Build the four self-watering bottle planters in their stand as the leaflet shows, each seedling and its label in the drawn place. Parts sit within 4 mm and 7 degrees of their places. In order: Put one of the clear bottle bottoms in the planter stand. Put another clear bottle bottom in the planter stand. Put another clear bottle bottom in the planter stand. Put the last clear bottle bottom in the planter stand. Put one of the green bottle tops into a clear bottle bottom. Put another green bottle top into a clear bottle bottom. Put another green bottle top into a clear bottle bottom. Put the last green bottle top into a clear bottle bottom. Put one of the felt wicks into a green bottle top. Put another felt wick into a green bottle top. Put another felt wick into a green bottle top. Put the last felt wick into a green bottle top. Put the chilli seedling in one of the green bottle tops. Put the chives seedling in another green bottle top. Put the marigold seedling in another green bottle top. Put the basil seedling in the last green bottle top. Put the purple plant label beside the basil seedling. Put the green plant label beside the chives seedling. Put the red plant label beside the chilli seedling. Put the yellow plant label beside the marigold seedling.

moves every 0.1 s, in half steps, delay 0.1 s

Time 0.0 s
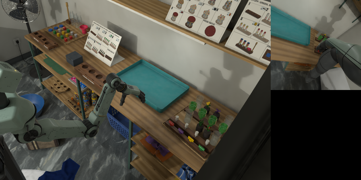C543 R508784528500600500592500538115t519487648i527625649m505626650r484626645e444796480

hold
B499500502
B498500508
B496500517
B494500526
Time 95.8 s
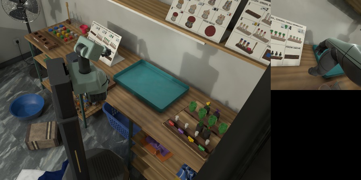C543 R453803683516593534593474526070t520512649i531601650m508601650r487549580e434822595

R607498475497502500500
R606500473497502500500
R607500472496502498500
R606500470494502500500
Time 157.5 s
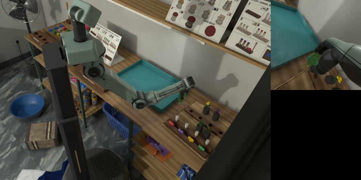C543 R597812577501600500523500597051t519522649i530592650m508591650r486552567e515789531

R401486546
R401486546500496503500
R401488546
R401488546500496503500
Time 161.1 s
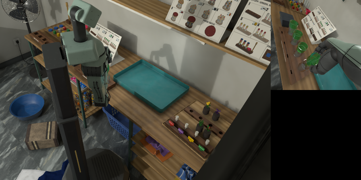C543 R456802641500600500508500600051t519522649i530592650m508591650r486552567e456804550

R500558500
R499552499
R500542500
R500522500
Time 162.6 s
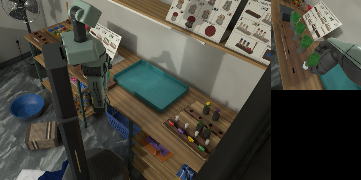C543 R456815641500600500508500600055t519519649i531594650m508593650r486552567e455807540

Ri500505500m500506500r501497507
Rt500496500m500503500r501497508
R500494500t500504500i500498500m500497500r500499509
R503472497t500508500i500494500m500493500
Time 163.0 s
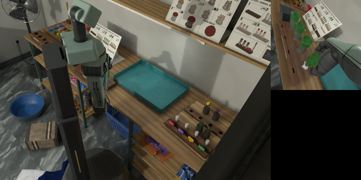C543 R456815641500600500508500600067t519513649i531599650m508599650r487549575e455807540

R510452491t500511500i500491500m500490500r500500504
R538458470500502500500t500511500i500490500m500489500
R569478448500506500500t500510500i500489500m500493500
R583494434500506500500t500503500i500494500m500495500
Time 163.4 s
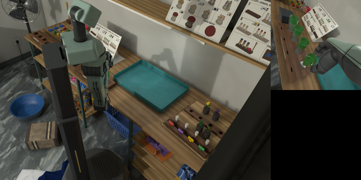C543 R462807636500600501509499600044t519525649i531589650m508587650r487548580e457807540

R585504433499506501500t500503500i500495500m500496500
R585508435497506500500i500498499m500497499r500500499
R583508437499506499500t501507499i500495499m500496499r500500497
R582508435499506499500t501500500i500499500m500499500r499500500
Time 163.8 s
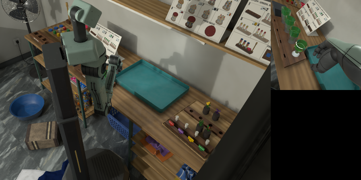C543 R481808622500600501514499599034t519529649i531582650m508583650r487548579e459809530

R583506434499506499500t500499500r500500501
R586506434499508499500t500498500
R585508435499508499500i500501500
R583508437499506499500
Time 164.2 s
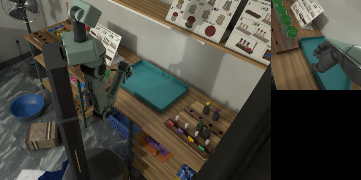C543 R500809607499600501519499598032t520530649i531582650m508582650r487548580e459809525

R585508435497506500500
R585506435496506498500
R585506435497508497500
R583508434499508499500
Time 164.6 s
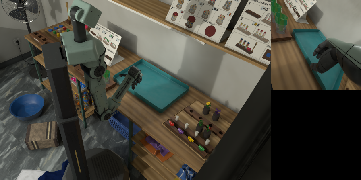C543 R518810593500600501523499597033t520530648i531582650m508582650r487549580e463809524

R583508434499506499500
R585506435499506499500
R585506435497506500500
R586506437497506500500
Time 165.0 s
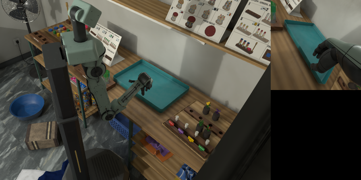C543 R537812579500600501528499596033t520530648i531582650m508582650r487549580e471808524

R586506437499506499500
R585506435499508499500
R583506434499508499500
R582506435499506499500
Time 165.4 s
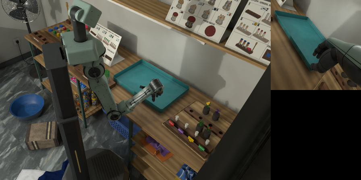C543 R556813564499600501533499594033t520530648i531582650m508582650r487549580e483805522

R583506437499506499500
R585506435499506499500
R585506435497506497500
R583508437497508497500
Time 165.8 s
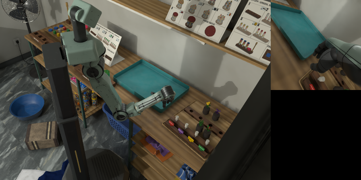C543 R575815550499600501537499593033t520530648i531582650m508582650r487549580e496800518

R577512439499508499500
R561516452
R542520469499502499500
R520514487499502499500
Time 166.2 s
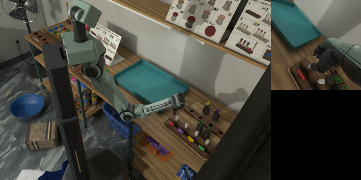C543 R589817539499600501541499591033t520530648i531582650m508582650r487549580e504796515

R506504497
hold
hold
hold
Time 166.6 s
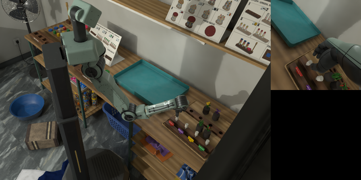C543 R592819537500600500541500591033t520530648i531582650m508582650r487549580e505796514

hold
hold
R499522501
R499546501t500501500i500498500m500498500
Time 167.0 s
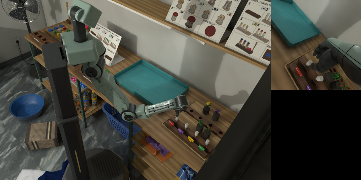C543 R592821537500600500541500591033t520530648i531582650m508582650r487549580e505796514

R499550501t500505500i500495500m500495500
R501542501499502499500t500508500i500492500m500492500
R500526500t500510500i500490500m500490500
Rt500509500i500495500m500495500
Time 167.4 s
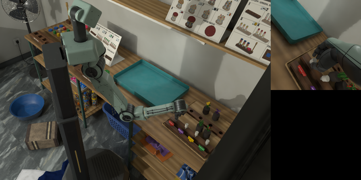C543 R592830537500600500542500591017t520537649i531574650m508574650r487549580e502798515

Rt500503500i500495500m500495500
Rt500501499i500499499m500498499
Rt500504498i499497499m500496498r500500497
Rt500507498r500500496
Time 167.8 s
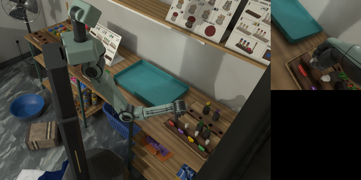C543 R592830537500600500542500591014t520538649i531572650m508572650r487549579e502798515

Rt500508498i499496499m500496498
Rr500500497
Rr500500497
Ri500497499r500500497
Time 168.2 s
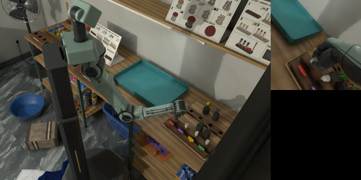C543 R592830537500600500542500591013t520539648i530571650m508572650r487549574e502798515

Rt501507498r500500497
Rr500501497
R500498500
R500484500r500501497
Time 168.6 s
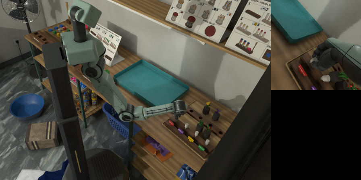C543 R592830537500600500542500591013t520539648i531571650m508572650r487549571e502798515

R500468500
R500458500
R497454503r500502499
R482456522
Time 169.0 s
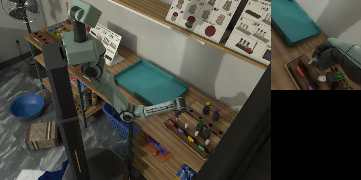C543 R592821537501600500542500591013t520539648i531571650m508572650r487550568e504796514

R466460543
R452468558
R444474566
R441480571
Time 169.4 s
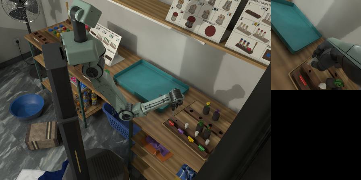C543 R582814549501600499542500591013t520539648i531571650m508572650r487552568e499799519

R442482570
R450486557
R463490542
R481494523
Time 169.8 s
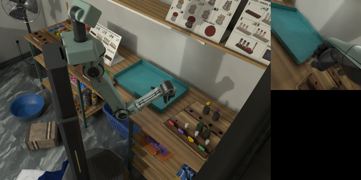C543 R570810562501600499542500591013t520539648i531571650m508572650r487552568e492802524

hold
hold
hold
R477498519
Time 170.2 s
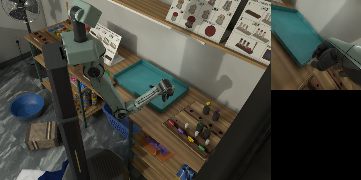C543 R570810563500600500542500591013t520539648i531571650m508572650r487552568e492802524

R453494541
R435490557
R424488568
R419488569
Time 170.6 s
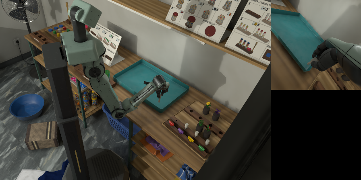C543 R556808574501600499542500591013t520539648i531571650m508572650r487552568e483805527

R419488569
R421488570
R421488570
R421488570
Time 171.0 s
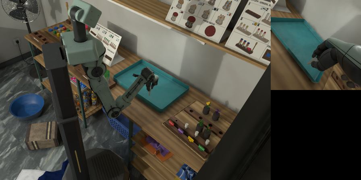C543 R538806590501600499542500591013t520539648i531571650m508572650r487552568e475807530

R422486572501498501500
R422486572
R421486570
R421486570
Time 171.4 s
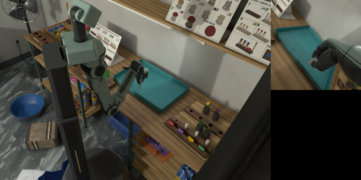C543 R522803604501600499542501591013t520539648i531571650m508572650r487552568e471807533

R421486570
R422486569
R424484571
R422484572
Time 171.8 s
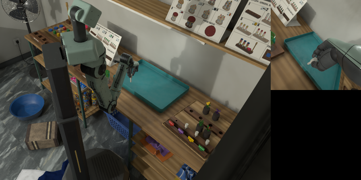C543 R505800619501600499542501591013t520539648i531571650m508572650r487552568e467806540

R421484570
R419484569
R419484569
R421484568
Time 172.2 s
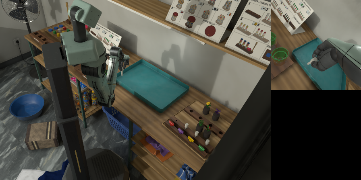C543 R484796637501600499542501591013t520539648i531571650m508572650r487552568e462803553

R421484568
R418484567
R418484567
R417484566
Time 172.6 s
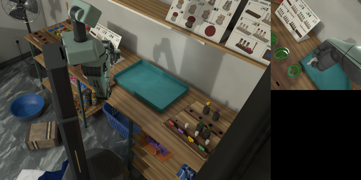C543 R466792652501600499542501591013t520539648i531571650m508572650r487552568e456798565

R417484563500500503500
R417486563
R417486563
R413488562
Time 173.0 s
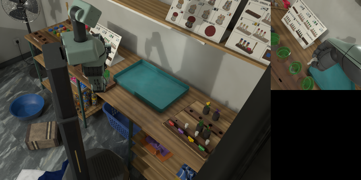C543 R447789666500600498542502591013t520539648i531571650m508572650r487552568e447791577

R411488560
R413490559
R411490557
R410490556
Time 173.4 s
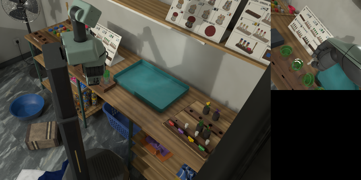C543 R427787679500600498542502591013t520539648i531571650m508572650r487552568e436782586

R410494556
R410502553
R416512548
R441526536
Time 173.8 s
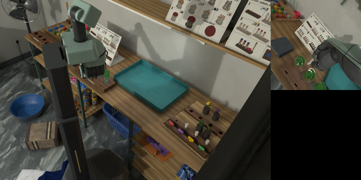C543 R409787690500600498542502591013t520539648i531571650m508572650r487552568e428774592

R468534519
R490524507
hold
R503502500
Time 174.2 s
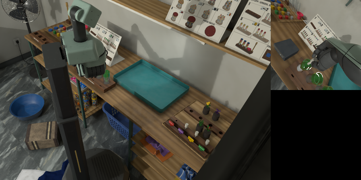C543 R402792694500600499542501591013t520539648i531571650m508572650r487552568e423771593

hold
R500500500
hold
hold
R501522499
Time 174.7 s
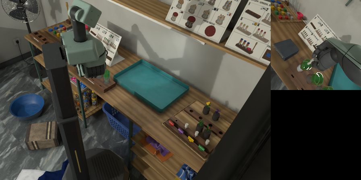C543 R402792694499600499542501591013t520539648i531571650m508572650r487552568e424771593

R501546499501500501500
R500558500
R500560500
R500552500
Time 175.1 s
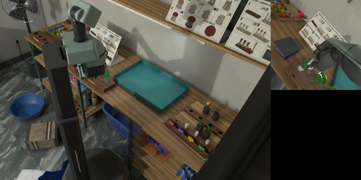C543 R402803694499600499542501591013t520539648i531571650m508572650r487552568e425775590

R501542499
R500522500
hold
hold
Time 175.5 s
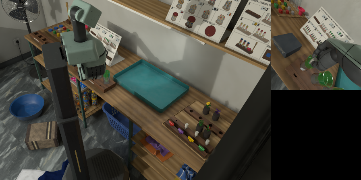C543 R402810694499600499542501591013t520539648i531571650m508572650r487552568e426776588

hold
Rt501506498i499498499m500497499
Rt500502500i500499500m500499500
Rt500499500i500501500m500501500
hold
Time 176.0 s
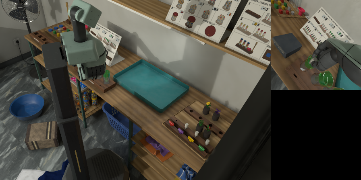C543 R402810694499600499542501591014t520538648i531572650m508572650r487552568e426776588

Rt500499500i500501500m500501500
Rt500499500i500501500m500501500
Rt500497500i500503500m500503500
Rt500496500i500504500m500505500
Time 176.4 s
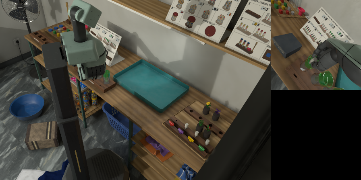C543 R402810694499600499542501591017t520537648i531573650m508573650r487552568e426776588

Rt500497500i500505500m500505500r500499502
Rm500503500
R503498497i500503500
R516482488t500494500i500506500m500504500r500498505
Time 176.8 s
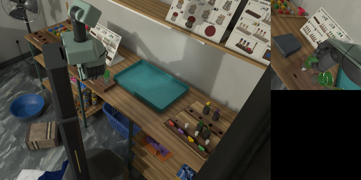C543 R402810694499600499542501591024t520534648i531578650m508578650r487551570e426777588

R532468476t500496500i500504500r500499506
R557474456r500499507
R579486438r500499505
R589494431499500499500r500499504
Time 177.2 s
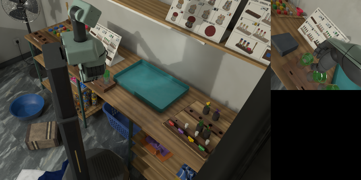C543 R412805687499600500542500591033t520530648i531582650m508582650r487549577e432784582

R590498433
R588502433
R586502431
R589500431
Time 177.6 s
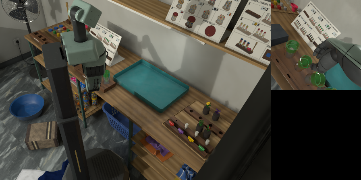C543 R431804672499600501542500591033t520530648i531582650m508582650r487548579e442795570

R589500431
R586500431
R586502431
R588502430
